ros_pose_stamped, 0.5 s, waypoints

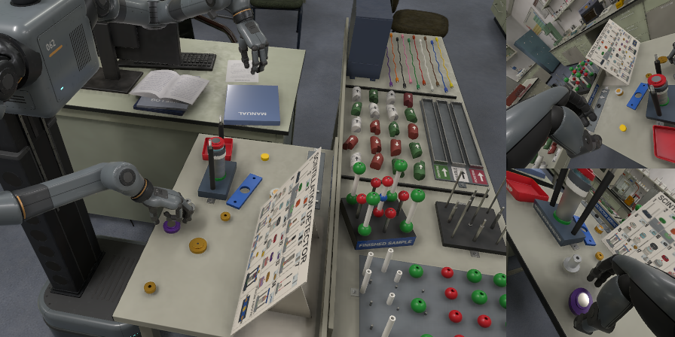R 398 -142 39, 0 -1 -100, 92 39 0, 63, tips 17 7 124, 27 86 125, 6 87 125, -13 40 67. L 546 292 309, 0 0 -100, -76 65 0, 24, tips 17 -26 123, 25 -67 124, 6 -67 125, -13 -40 67. Base. Camera 769 -923 958, -13 74 -66, 98 18 2
right_pose: {position: {x: 0.3980, y: -0.1422, z: 0.0386}, orientation: {x: 0.553, y: 0.833, z: -0.003, w: 0.001}}
right_gripper: {position: 0.0627}
right_thumb: {thumb_x: 0.0170, thumb_y: 0.0072, thumb_z: 0.1237}
right_index: {index_x: 0.0272, index_y: 0.0863, index_z: 0.1248}
right_middle: {middle_x: 0.0056, middle_y: 0.0865, middle_z: 0.1247}
right_ring: {ring_x: -0.0131, ring_y: 0.0401, ring_z: 0.0666}
left_pose: {position: {x: 0.5459, y: 0.2921, z: 0.3088}, orientation: {x: 0.421, y: -0.907, z: 0.000, w: 0.001}}
left_gripper: {position: 0.0240}
left_thumb: {thumb_x: 0.0167, thumb_y: -0.0262, thumb_z: 0.1234}
left_index: {index_x: 0.0253, index_y: -0.0666, index_z: 0.1244}
left_middle: {middle_x: 0.0056, middle_y: -0.0668, middle_z: 0.1248}
left_ring: {ring_x: -0.0131, ring_y: -0.0402, ring_z: 0.0666}
base: {forward: 0.0000, left: 0.0000, turn_left: 0.000}

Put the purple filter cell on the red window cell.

right_pose: {position: {x: 0.3987, y: -0.1416, z: 0.0143}, orientation: {x: 0.553, y: 0.833, z: 0.001, w: 0.002}}
right_gripper: {position: 0.0631}
right_thumb: {thumb_x: 0.0171, thumb_y: 0.0069, thumb_z: 0.1237}
right_index: {index_x: 0.0269, index_y: 0.0868, index_z: 0.1247}
right_middle: {middle_x: 0.0056, middle_y: 0.0870, middle_z: 0.1247}
right_ring: {ring_x: -0.0132, ring_y: 0.0401, ring_z: 0.0665}
left_pose: {position: {x: 0.5459, y: 0.2923, z: 0.3088}, orientation: {x: 0.421, y: -0.907, z: 0.000, w: 0.001}}
left_thumb: {thumb_x: 0.0168, thumb_y: -0.0257, thumb_z: 0.1234}
left_index: {index_x: 0.0253, index_y: -0.0673, index_z: 0.1244}
left_middle: {middle_x: 0.0056, middle_y: -0.0667, middle_z: 0.1248}
left_ring: {ring_x: -0.0131, ring_y: -0.0402, ring_z: 0.0667}
